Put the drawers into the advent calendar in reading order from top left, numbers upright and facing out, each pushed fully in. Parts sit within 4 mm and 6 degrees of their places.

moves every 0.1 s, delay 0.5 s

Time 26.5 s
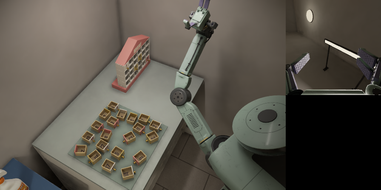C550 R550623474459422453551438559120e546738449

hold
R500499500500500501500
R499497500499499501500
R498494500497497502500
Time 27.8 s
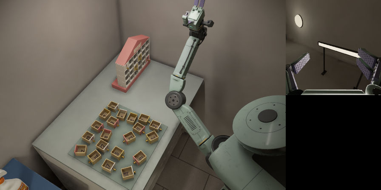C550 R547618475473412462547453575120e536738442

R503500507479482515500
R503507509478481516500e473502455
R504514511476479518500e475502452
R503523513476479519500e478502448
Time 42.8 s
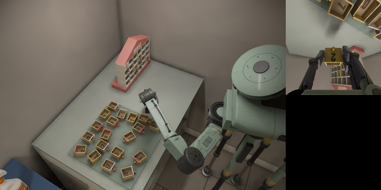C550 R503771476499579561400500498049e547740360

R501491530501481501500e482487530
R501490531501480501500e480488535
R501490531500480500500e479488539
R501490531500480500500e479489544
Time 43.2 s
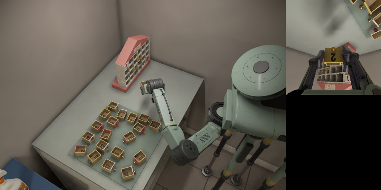C550 R503766489482579558405500469049e542736368

R501490531500481500500e480492547
R501490531501481500500e481495550
R499491533500480500500e482497556
R497492534500482501500e484500558
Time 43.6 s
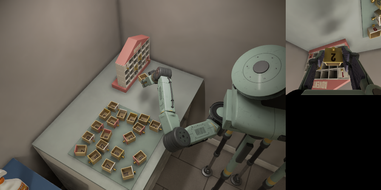C550 R504762504464579549419500441049e531729385

R493493533500487501500e484510553
R489496529500492501500e486517543
R491499518e491514525
hold
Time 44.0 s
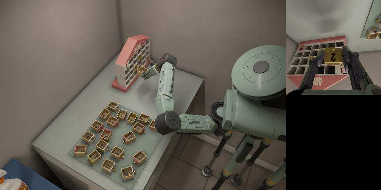C550 R504758516453579539437501423049e525726401

R499499499501500500500
R500500499
R499501501
R493499505e496508507
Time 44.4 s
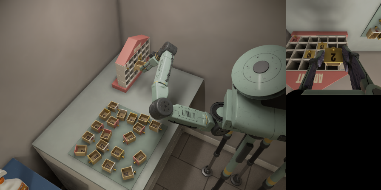C550 R501756529447579530451500413049e519730423

R486498509e494513514
R482499511500499500500e495511515
R481499511
R481499511
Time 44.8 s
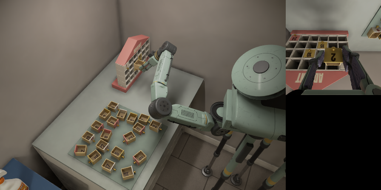C550 R500756530447579530451500413049e518731425

R480500511500500500500
R480501511
R481501510
R489501506
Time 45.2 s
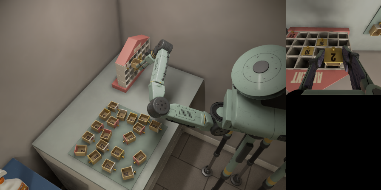C550 R493755534447579529452500412049e516735431

R496500502
hold
hold
R500500500500500500510
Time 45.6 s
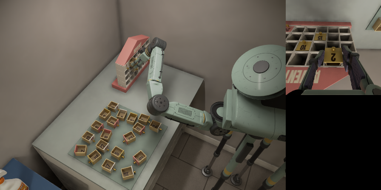C550 R486755538447580529452500412049e516737435

R500500500500500500509
hold
hold
R502500499
R513500493e501496492
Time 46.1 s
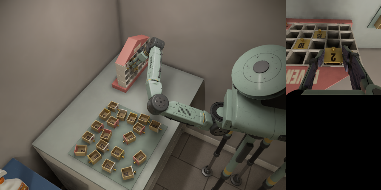C550 R484755539447579529452500412049e515737436

R523500489e501496488
R522499497e502495497
R512499510
R497500516499501500500
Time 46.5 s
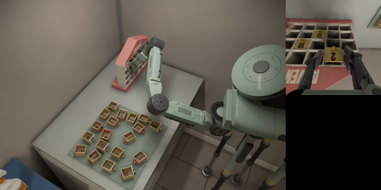C550 R484755539447579529452500412058e515737436

R485500514
R481500511
R485500508
R492500505
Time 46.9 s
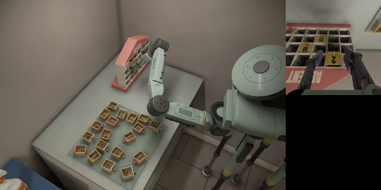C550 R491755536446579530452500412058e516736433

hold
hold
hold
R511501491500500500506
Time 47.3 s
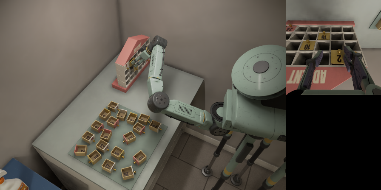C550 R487755542447579529451499413058e516736439

R520503480e499497479
R516507466e497501465
R504513456e496508454
R492518450e496515449
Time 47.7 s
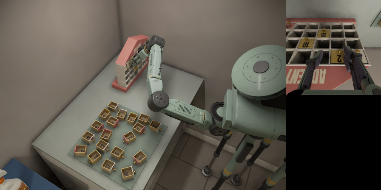C550 R485755544447579529451500413058e516737440

R484518450500500499500e499518449
R480519450e501521450
R479519450e505520450
R481519452
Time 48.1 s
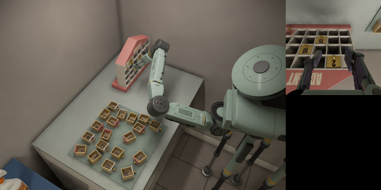C550 R490758531446579530451500413064e515738427

R481519451
R480519450500500500500e513524456
R479519450e517522455
R480518452500501500500e519521459
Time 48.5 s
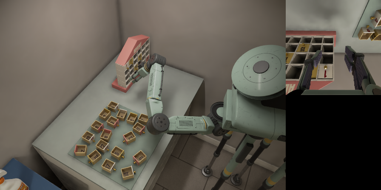C550 R484765512447579530451500413064e515744410

R480519451e520524462
R480519450e522522465
R480519451
R480519450
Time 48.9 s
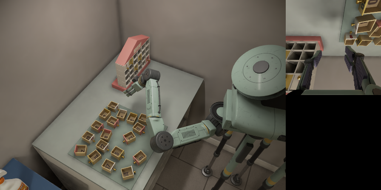C550 R474774489447579531451500413064e521756386

R481518452
R484515460e519516481
R487513467e516510485
R493507483
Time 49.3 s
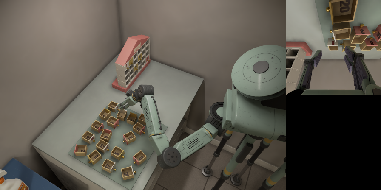C550 R466782468447579531450500413064e530766371

R497502494
hold
hold
R502501503497497499500
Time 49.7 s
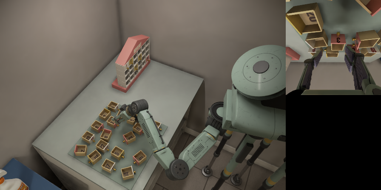C550 R459788452447579531450501413064e537773363

R503502507494493498500
R505502511491490496500
R506502513489488495500
R506502514488487494500
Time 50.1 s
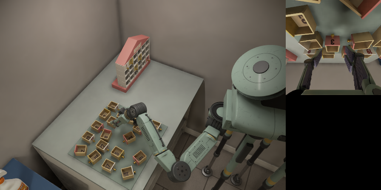C550 R458789449447579531450500413064e539774361

R506502514489487494500
R506504513489488494500
R506507511489489494500e482479532
R504516508493493496500
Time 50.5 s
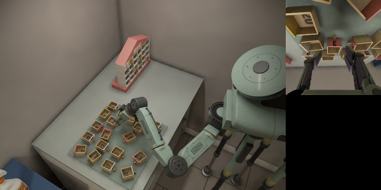C550 R460790453448584514462492408064e532765368

R502523504497497499500
R502518507
R504507514
R506500518
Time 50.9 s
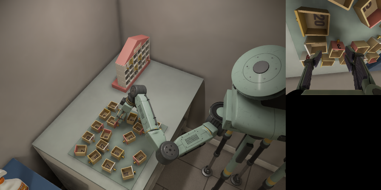C550 R462791458454589494476481405064e525758378

R505500517
R503500510
R501497503
R499484497e503490497
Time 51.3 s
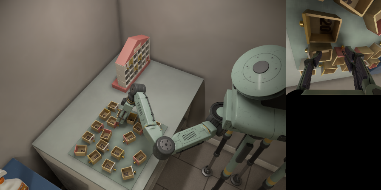C550 R463798461456589487480477405064e521757384

R498473493501501500500e505486495
R496478488504504502500e510494483
R494492484508508504500
R493499480511511505500
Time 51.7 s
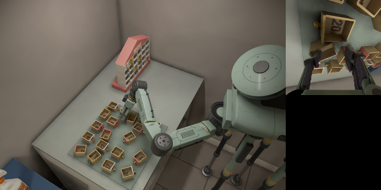C550 R465798467456589487480477405064e519757389

R493499478512513506500
R493498478512514507500
R493498479512513506500
R494498482510511505500
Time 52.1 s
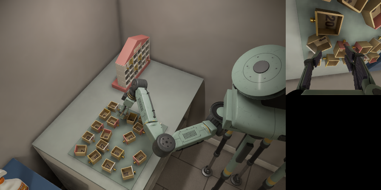C550 R463790462453588495475482405064e523755382

R495499486508509504500e520520481
R497499493504505502500e510510491
R499500497e504503496
R500500500500500500500
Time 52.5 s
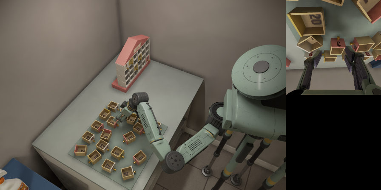C550 R460789453447583520458495409064e534768366

hold
R500502500
R498515501
R496528502
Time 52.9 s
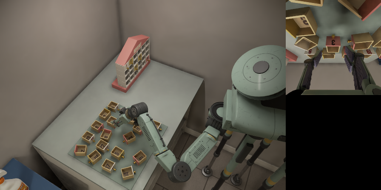C550 R459789449447579531450500413064e539774361

R496534503
R497530502e502515501
R498518501
hold
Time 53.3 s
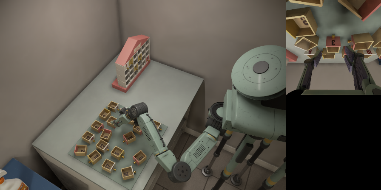C550 R459790449446579530450500413064e539774361

hold
hold
hold
R500500500500501500476
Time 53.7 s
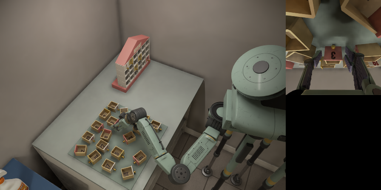C550 R457803450447579530450500413064e540781361

hold
hold
hold
hold
hold
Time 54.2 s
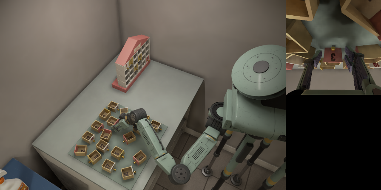C550 R457803450447579531450500413064e540782361

hold
hold
R500498500
R500487500
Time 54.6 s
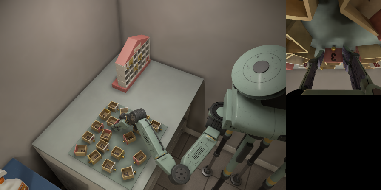C550 R457803450447579531450500414049e540782361

R501474502
R504463508e491476505
R508457516e487470510
R515462527500499500500e484472514
